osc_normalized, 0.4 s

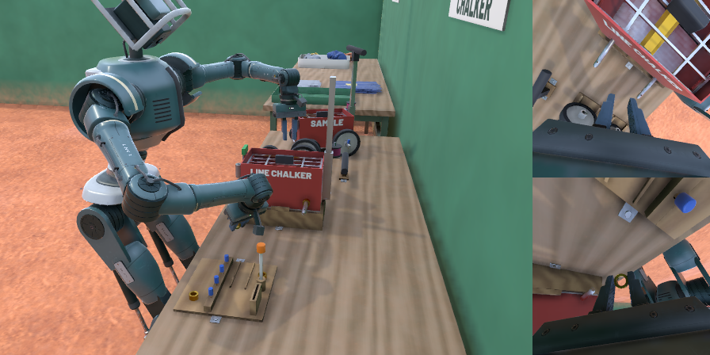R 360 -101 827, -43 43 -79, -65 -76 -6, 23. L 422 326 972, 5 -9 -100, -87 -50 0, 24. Base. Camera 734 -1207 1459, -23 89 -38, 97 25 0

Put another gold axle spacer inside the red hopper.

[0.041, 0.171, -0.046, 0.227, 0.166, -0.707, 1.00, 0.000, 0.000, 0.000, 0.000, 0.000, 0.000, 0.56, 0.000, 0.000, 0.000]
